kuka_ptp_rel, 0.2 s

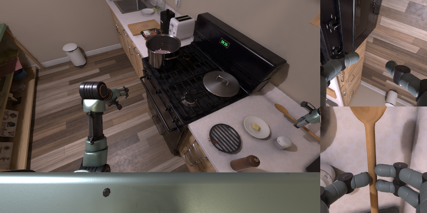R joints 24 58 40 47 -73 22, 411 -776 1017, 9 -18 -98, 46 -87 20, 5, tips 0 -13 130, 12 10 130, -12 10 131. L joints 7 1 121 5 -99 -50, 524 220 1097, 49 -7 -87, -52 78 -36, 51, tips 0 26 145, 12 -28 146, -12 -57 147. Torso joints 895. Base. Head 0 57. Camera 123 -3 1643, 54 0 -84, 0 -100 0

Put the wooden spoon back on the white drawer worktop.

R: PTP_REL {A1 0.44, A2 -0.22, A3 -0.34, A4 -0.39, A5 0.00, A6 -0.15}
R: GRIP(0.0)
L: PTP_REL {A1 -0.06, A2 0.20, A3 -0.24, A4 0.18, A5 0.31, A6 0.08}
L: GRIP(51.7)
SET_torso({t1 -16.6})
